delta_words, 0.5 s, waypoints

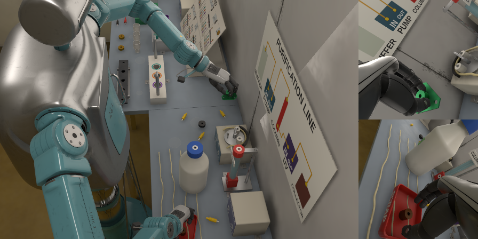R 13 1094 457, 12 99 -7, 49 0 87, 50, tips 15 14 124, 21 79 125, 4 80 125. L 189 959 932, 45 89 0, -77 39 51, 14, tips 15 -30 124, 21 -58 125, 4 -60 125. Base. Camera 1146, 0 77 64, 100 -1 0

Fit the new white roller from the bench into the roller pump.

R left 6 up 11 near 48 cw 22 open 1t500500500i500500500m500499499 L right 0 close 14t501494499i500505498m500502500
